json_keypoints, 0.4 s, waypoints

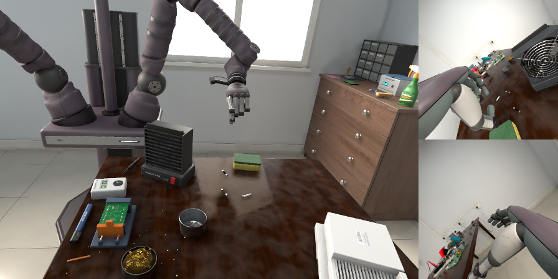R 634 -290 178, 56 82 -13, 83 -56 10, 114, tips 15 -24 137, 21 109 141, 4 109 141, -13 110 136, -28 111 118. L 355 483 153, 40 0 -92, -90 19 -40, 11, tips 16 -23 121, 16 -61 122, 7 -35 80, -8 -32 70, -22 -32 63. Camera 1174 310 486, -90 11 -42, 9 99 6
{"right": {"points": [566.6, -387.7, 193.8, 578.9, -252.6, 171.6, 689.7, -327.2, 184.5], "thumb": [15.1, -24.4, 137.4], "index": [21.1, 109.2, 140.6], "middle": [3.9, 109.5, 140.5], "ring": [-12.6, 110.0, 135.9], "little": [-28.1, 111.1, 118.1]}, "left": {"points": [306.6, 482.7, 263.1, 341.1, 485.4, 147.2, 368.6, 479.7, 159.2], "thumb": [15.6, -22.7, 121.4], "index": [16.0, -61.3, 122.5], "middle": [6.6, -35.1, 79.8], "ring": [-8.3, -31.8, 70.3], "little": [-22.0, -31.6, 63.1]}}

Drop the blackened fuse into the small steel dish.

{"right": {"points": [566.5, -387.8, 193.7, 578.9, -252.7, 171.5, 689.7, -327.3, 184.5]}, "left": {"points": [341.4, 485.2, 221.4, 353.9, 493.5, 101.4, 377.5, 475.4, 106.4], "thumb": [15.5, -22.7, 121.4], "index": [15.3, -60.4, 123.0], "middle": [6.6, -35.2, 79.9], "ring": [-8.2, -31.8, 70.4], "little": [-22.0, -31.6, 63.2]}}
